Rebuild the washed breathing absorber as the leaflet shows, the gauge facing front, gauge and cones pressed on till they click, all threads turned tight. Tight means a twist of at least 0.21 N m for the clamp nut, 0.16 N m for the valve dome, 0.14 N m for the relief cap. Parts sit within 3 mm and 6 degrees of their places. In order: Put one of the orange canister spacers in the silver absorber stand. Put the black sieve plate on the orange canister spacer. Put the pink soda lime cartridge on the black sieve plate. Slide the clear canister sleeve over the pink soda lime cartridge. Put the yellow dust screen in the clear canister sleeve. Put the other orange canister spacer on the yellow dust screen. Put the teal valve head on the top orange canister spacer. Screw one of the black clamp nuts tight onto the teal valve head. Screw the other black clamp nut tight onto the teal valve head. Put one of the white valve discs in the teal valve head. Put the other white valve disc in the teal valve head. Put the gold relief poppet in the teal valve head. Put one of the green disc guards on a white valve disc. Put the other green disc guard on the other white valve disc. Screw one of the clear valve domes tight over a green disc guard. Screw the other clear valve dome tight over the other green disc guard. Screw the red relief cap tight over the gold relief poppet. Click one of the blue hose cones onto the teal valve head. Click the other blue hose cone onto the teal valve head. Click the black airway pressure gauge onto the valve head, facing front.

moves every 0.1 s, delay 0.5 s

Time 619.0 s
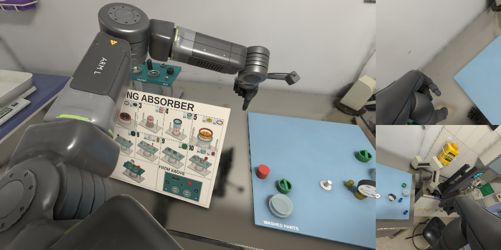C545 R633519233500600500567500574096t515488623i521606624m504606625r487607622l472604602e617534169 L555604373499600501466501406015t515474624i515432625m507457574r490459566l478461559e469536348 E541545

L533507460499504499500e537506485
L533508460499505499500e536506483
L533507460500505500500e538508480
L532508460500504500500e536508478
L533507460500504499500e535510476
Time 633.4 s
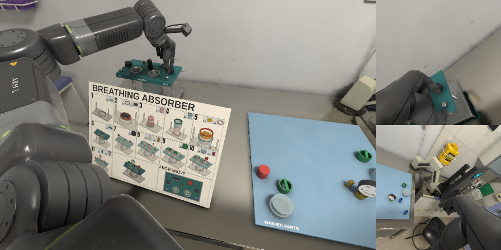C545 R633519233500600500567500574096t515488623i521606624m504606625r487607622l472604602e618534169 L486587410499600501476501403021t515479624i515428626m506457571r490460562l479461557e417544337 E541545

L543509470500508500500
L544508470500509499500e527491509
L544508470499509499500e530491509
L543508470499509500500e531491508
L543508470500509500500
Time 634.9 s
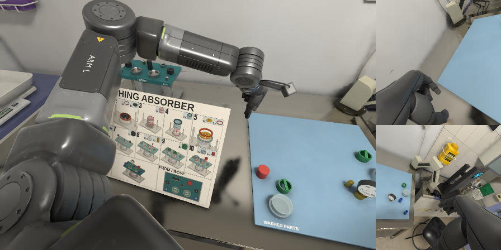C545 R633519233500600500567500574096t515488623i521606624m504606625r487607622l472604602e618534169 L557602360499600501433500426022t515479624i515427626m506457574r490460566l478461559e461535348 E541545

L542507471500508499500
L543508470500509499500
L542508470500509500500
L542508470500509500500e539511479
L542508471500508499500e539512476
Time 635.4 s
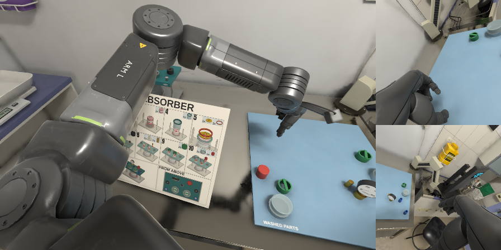C545 R633519233500600500567500574096t515488623i521606624m504606625r487607622l472604602e617534169 L580608344499600500421500438022t515479624i515427626m506457574r490460566l478461559e484537345 E541545

L542508471500508499500e539515473
L540508472500508499500
Re500499500 L539508472500508499500e532528472
L531514478500507499500e526535475
L522521484500504499500e519538478
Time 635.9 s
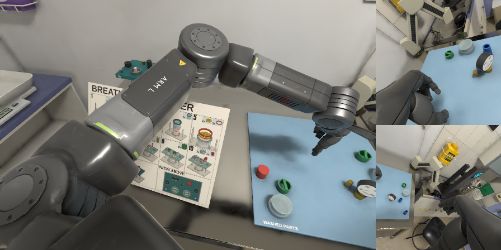C545 R632519233500600500567500574096t515488623i521606624m504606625r487607622l472604602e617534169 L604613328499600500412499452022t515479624i515427626m506457574r490460566l478461559e505543336 E541545

L511523492e511532485
L503519497e506523491
L499510501e502513496
hold
hold
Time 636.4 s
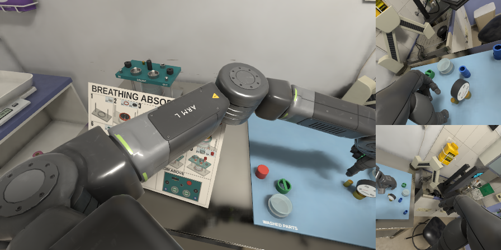C545 R632520233500600500567500574096t515488623i521606624m504606625r487607622l472604602e617534170 L623619314499600500406499465022t515479624i515427626m506457574r490460566l478461559e523555322 E541545

hold
hold
hold
L497498500
L496498500
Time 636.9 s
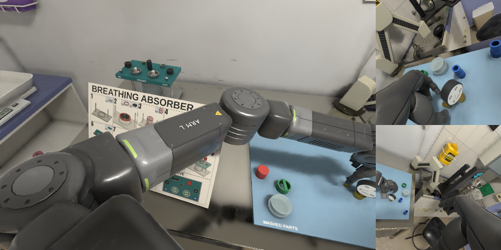C545 R632520233500600500567500574096t515488623i521606624m504606625r487607622l472604602e617534170 L626627312500600500406500465022t515479624i515427626m506457574r490460566l478461559e525566317 E541545

hold
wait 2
L498499500500501500500
Le504490498
L498499500500500500500e506480496
Le505479495
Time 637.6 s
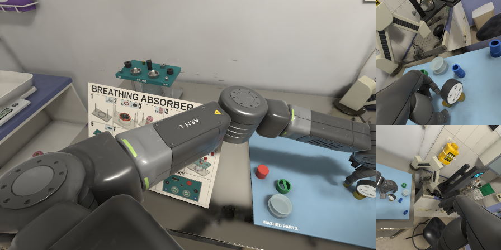C545 R632520233500600500567500574096t515488623i521606624m504606625r487607622l472604602e617534169 L625626312500600500406500465022t515479624i515427626m506457574r490460566l478461559e525566318 E541545

Le505482494
Le506481492
Re500501499 Le507482490
Le506485490
L499498500
hold
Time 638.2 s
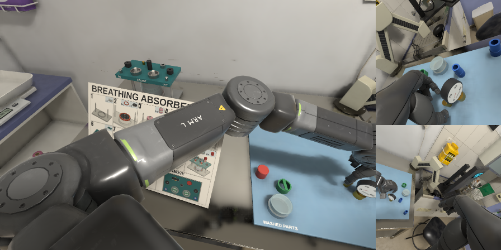C545 R632519233500600500567500574096t515488623i521606624m504606625r487607622l472604602e617534170 L625626312500600500406500466022t515479624i515427626m506457574r490460566l478461559e526559317 E541545

hold
L498503500t500498500i500505499
L498508499t500496500i500507499
L498510499
L498508499t500497500i500504500e501512500
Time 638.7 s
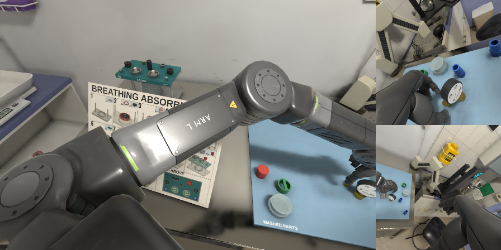C545 R632519233500600500567500574096t515488623i521606624m504606625r487607622l472604602e617534170 L625626312500600500406500466022t515479624i515427626m506457574r490460566l478461559e528550314 E541545

L498504500t500497500i500504500e499511502
L498501500t500497500e500508501
Lt500497500i500504500e499506501
Lt500496500i500504500
Li500504500
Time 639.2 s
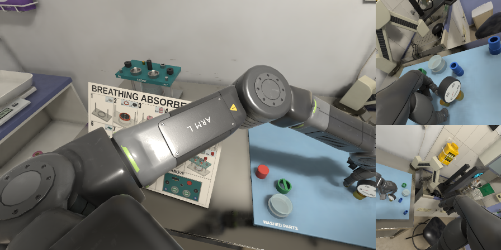C545 R632519233500600500567500574096t515488623i521606624m504606625r487607622l472604602e617534170 L625629312500600500406500466016t515476624i515433625m506457574r490460566l478461559e528553314 E541545

Lt500496500i500504500e499507501
L499498500500501500500t499497500i500504500
Lt500497500i501505500
L498499500t500496500i501505500
Lt500498499i500503499
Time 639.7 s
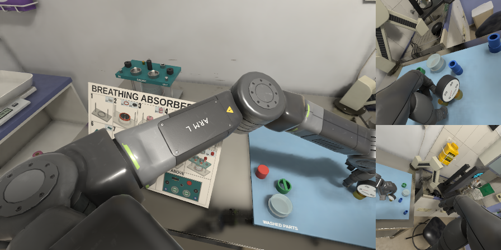C545 R632519233500600500567500574096t515488623i521606624m504606625r487607622l472604602e617534170 L625631312500600500406500466009t515472624i516438625m506457574r490460566l478461559e528556315 E541545

Lt501494498i501506497m500500497r500500498l501499498
Lt501493498i501507497r500500497
Lt501491498i501507498m500500497l501499497
Lm500500497r500500497
Li501508498m500500497r500500497l500500498
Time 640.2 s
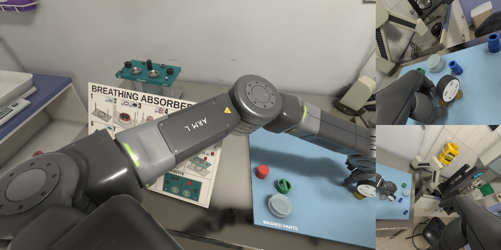C545 R632520233500600500567500574096t515488623i521606624m504606625r487607622l472604602e617534170 L625631312500600500406500466003t515468624i516443626m506457574r490460566l478461559e527558316 E541545

Lm500500497l500500498
Lm500500497r500500497l500500498
L498497500m500500497l500499498e500502500
L497489501m500500497r500500497l500499498e497501504
L494481506500498500500e493499509
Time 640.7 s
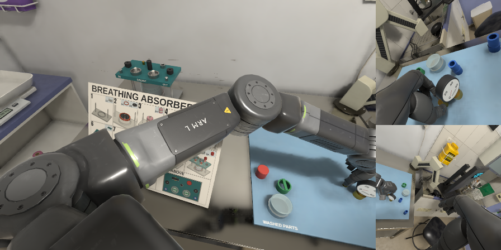C545 R632520233500600500567500574096t515488623i521606624m504606625r487607622l472604602e617534170 L625631312500600500406500466002t515467624i516443625m506457571r490460563l479460556e527558316 E541545

L484480521500495500500m500500497r499499498l500499498e484500520
L474484534500493499500e475506530
L468487543500491499500
L467488544500490500500m500499499r500499499
L468487544500491500500
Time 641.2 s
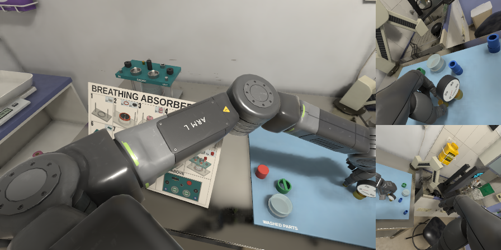C545 R632519233500600500567500574096t515488623i521606624m504606625r487607622l472604602e617534170 L625629312500600500406500467002t515467624i516443626m506456566r491460559l479459553e526558317 E541545

L468487542500491500500e472490521
L468487543500490500500r500498499e474488518
L468487543500490501500
L467487543500491501500
L466489543500491500500
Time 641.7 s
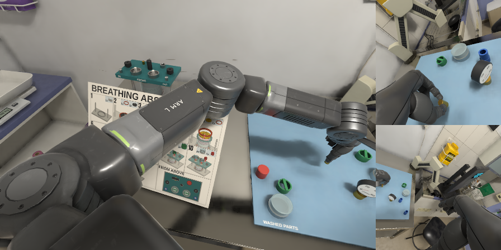C545 R632519233500600500567500574096t515488623i521606624m504606625r487607622l472604602e617534170 L613621330501600500411500454002t515467624i516443626m506456563r490459557l478458551e513558331 E541545

L465488542500491500500
Re500500501 L464487541500490500500e473492511
L463486540500490500500e472491509
L462487538500491500500e472492508
L461487538500491500500
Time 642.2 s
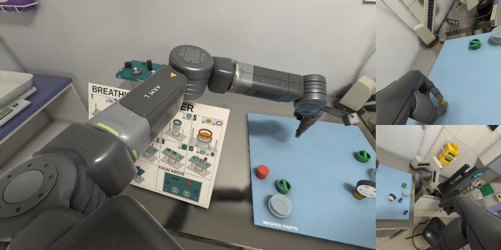C545 R632520233500600500567500574096t515488623i521606624m504606625r487607622l472604602e617534169 L596615354500600500421500439003t515467624i516443626m506455563r490457556l478458551e498554342 E541545

L460487538500490500500
L459487536500490500500
L458487535500491500500e475494504
L457487534500491500500
L456487533500490500500
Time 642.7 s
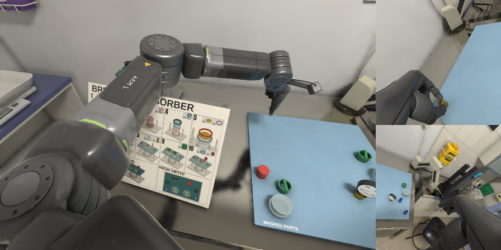C545 R633519232500600500567500574096t515488623i521606624m504606625r487607622l472604602e617534169 L578609376500600500433500426003t515467624i516443626m506455563r490457556l478458551e483550347 E541545

L455488531500490501500
L455487530500491501500
L454487529500491500500e477494499
L453487528500490500500
L453487526501490500500
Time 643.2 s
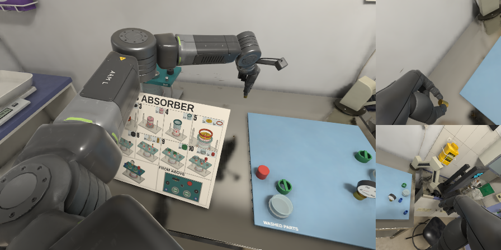C545 R633520232500600500567500574096t515488623i521606624m504606625r487607622l472604602e617534169 L557602396501600500447500415003t515467624i516443626m506455563r490457556l478458551e468548350 E541545

L453487525501491500500
L451487524500491500500
L451488524500490500500
L452488523500490500500e484496496
L452488523500491500500e486496496
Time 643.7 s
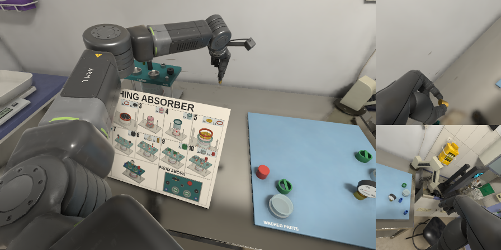C545 R633519232500600500567500574096t515488623i521606624m504606625r487607622l472604602e618534169 L533596413500600500463500407003t515467624i516443626m506455563r490457556l478458551e455545350 E541545

L451487523500491500500e489497497
L451488523500491501500
L453487523501491501500
L454488522501491500500
L459497519500492500500
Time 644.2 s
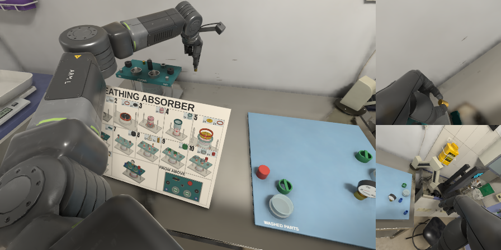C545 R633519233500600500567500574096t515488623i521606624m504606625r487607622l472604602e618534169 L508590426501600500480500402003t515467624i516443626m506455563r490457556l478458551e444545348 E541545

L468507515500494500500
L482514509
L494516503
L499511499
hold
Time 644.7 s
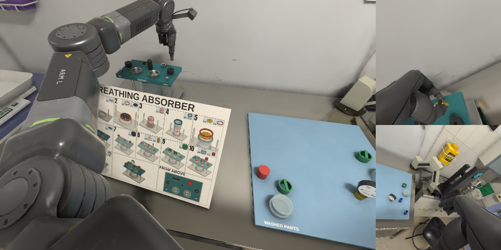C545 R633519233500600500567500574096t515488623i521606624m504606625r487607622l472604602e618534169 L482584440501600500497500400003t515467624i516443626m506455563r490457556l478458551e441544348 E541545

hold
L500498499
hold
hold
hold
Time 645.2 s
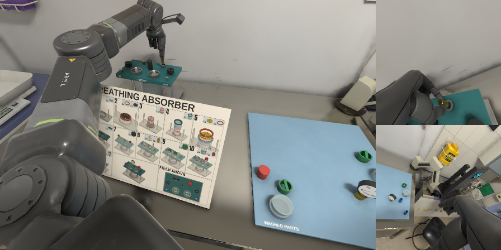C545 R633519233500600500567500574096t515488623i521606624m504606625r487607622l472604602e618534169 L473590445501600500502500400003t515467624i516443626m506455563r490457556l478458551e441548348 E541545

hold
L501499498
hold
L501498498
L500498498
hold
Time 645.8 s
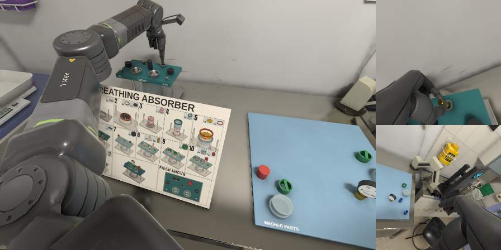C545 R633519233500600500567500574096t515488623i521606624m504606625r487607622l472604602e618534169 L473590445501600500502500400003t515467624i516443626m506455563r490457556l478458551e441548348 E541545

hold
L500499499t502492498i501508497
L499501499502500500500
L499503499
L498503499502499501500
L500503499
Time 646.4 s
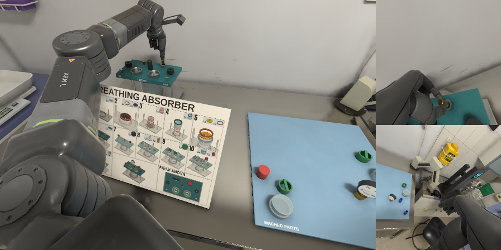C545 R633519233500600500567500574096t515488623i521606624m504606625r487607622l472604602e618534169 L474591444501600500502500400003t515467624i516443626m506455563r490457556l478458551e441548348 E541545

L500503499
L500503499e500499500
L500503499e500499500
L500503499e500499500
L500503499
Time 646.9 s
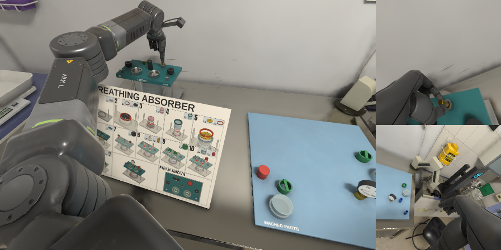C545 R633519233500600500567500574096t515488623i521606624m504606625r487607622l472604602e618534169 L473592444500600503503503400003t516467624i516444625m506455563r490457556l478458551e440548348 E541545

L500501499
hold
hold
hold
hold
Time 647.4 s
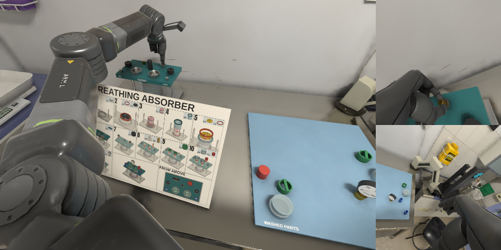C545 R633519233500600500567500574096t515488623i521606624m504606625r487607622l472604602e618534169 L473595445500600503503503400003t516467624i516444625m506455563r490457556l478458551e439549348 E541545

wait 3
Lt501493498i501506498
Lt500498499i500502499
Lt500501500i500499500
L500497498t500501500i500499500
L500489498t500502500i500498500
L501479497t500502500i499498500
L508473489t500506500i499493500m500500502r500501501l500501501
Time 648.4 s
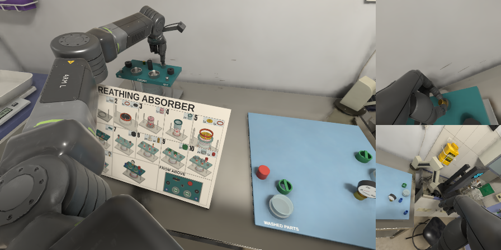C545 R633519233500600500567500574096t515488623i521606624m504606625r487607622l472604602e618534169 L473596445500600503503503400003t516467624i516444625m506455563r490457556l478458551e439549348 E541545

L516474478t500510500i499487500m500499504r500501502l500502504
L523487467500499500500t500515500i500483500m500500505r500502506l500501503
L529501461t500517500i500482500m500502507r500501504l501501506
L531509459499498500500t500515500i500485500m500502506r500503504l501501504e488500495
L532510458t500508500m500501505r500501505l501501504e493499497
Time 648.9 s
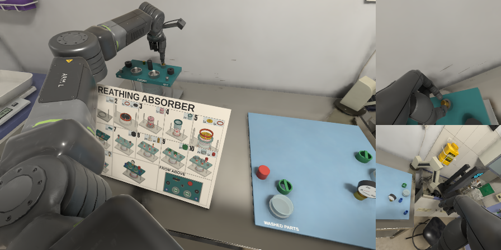C545 R633519233500600500567500574096t515488623i521606624m504606625r487607622l472604602e618534169 L474591444500600503503503400006t515470624i516441625m506455563r490457556l478458551e439547347 E541545

L532510459499499500500l500500502e498499499
L532510458499499500500m500500502r500499503e502500501
L532509458i500499500l500500501e505499502
L532510458499499499500e508499503
L531510459499498500500e511500504
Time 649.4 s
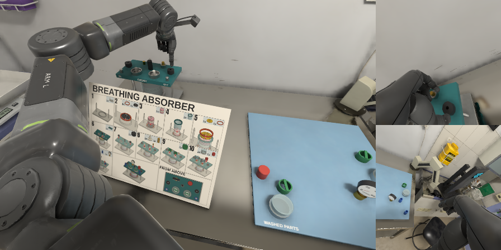C545 R633519233500600500567500574096t515488623i521606624m504606625r487607622l472604602e618534169 L486587427500600503505503400036t515489624i515419626m506457571r490459561l479461557e432546345 E541545

L532510459e517499506
L532510459499499500500e520497506
L532510459e522496506
L531509459499499500500e526496506
L531509459500498500500
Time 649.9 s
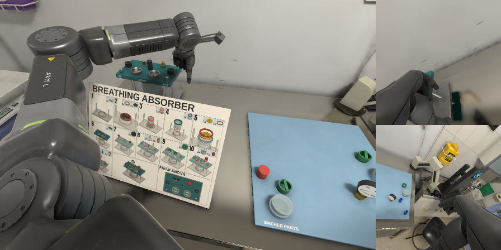C545 R633519233500600500567500574096t515488623i521606624m504606625r487607622l472604602e618534169 L503593405500600502507502400042t515492624i515414626m506457574r490460566l479461560e432545345 E541545

L531510459
L531509459499499499500
L531510459499499499500e537500503
L531510459499499500500e541499501
L531509459499499500500e543502499
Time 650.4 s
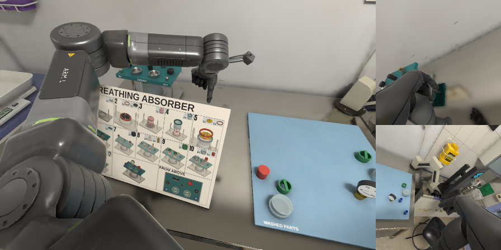C545 R633519233500600500567500574096t515488623i521606624m504606625r487607622l472604602e618534169 L520599383500600502510502400042t515492624i515414626m506457574r490460566l479461560e443544348 E541545

L531509459500498500500e546502496
L531510459
L530510460499499500500
L530510459e546501487
L530510459499499500500e548494482
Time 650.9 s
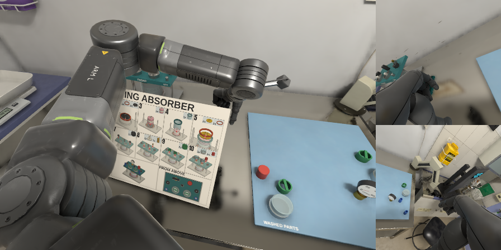C545 R633519233500600500567500574096t515488623i521606624m504606625r487607622l472604602e618534169 L537604360500600501512501401042t515492624i515414626m506457574r490460566l479461560e463544350 E541545

L530509459500498499500e547496479
L530509459e546495475
L529509461500499500500e542498474
L527509464e538505474
L521516471499499499500e531514478
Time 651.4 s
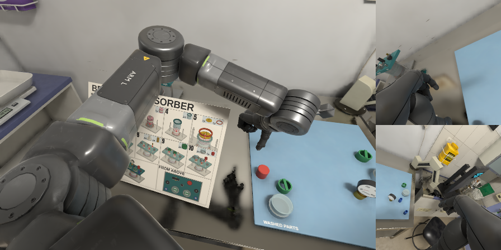C545 R633519233500600500567500574096t515488623i521606624m504606625r487607622l472604602e617534169 L553610338500600501515501401042t515492624i515414626m506457574r490460566l479461560e488545346 E541545

L515522479e523517483
L507522489
L501518496
L499510500500500500500
hold
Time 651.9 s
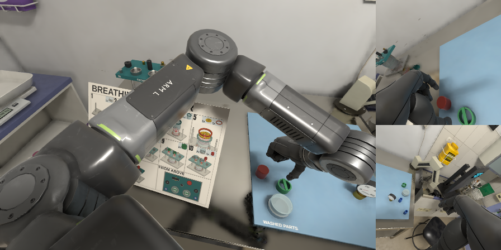C545 R632519233500600500567500574096t515488623i521606624m504606625r487607622l472604602e617534170 L570616316500600501517501402042t515492624i515414626m506457574r490460566l479461560e511545332 E541545

L498499500
hold
L498500500t500498500i500502500
L498506501t500495500i500504500
L498512501i500504500
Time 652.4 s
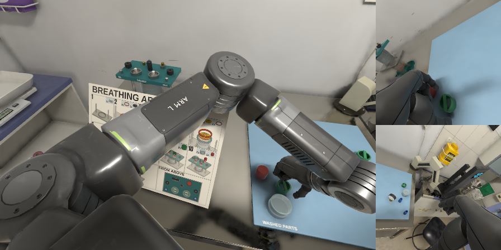C545 R632520233500600500567500574096t515488623i521606624m504606625r487607622l472604602e617534169 L574627310500600500518500402042t515492624i515414626m506457574r490460566l479461560e517552327 E541545

L498514501t500496500i500504500
L499513500t500497500i500505500
L499508500t500497500i500505500
Lt500497500i500505500
Lt500496500i500505500
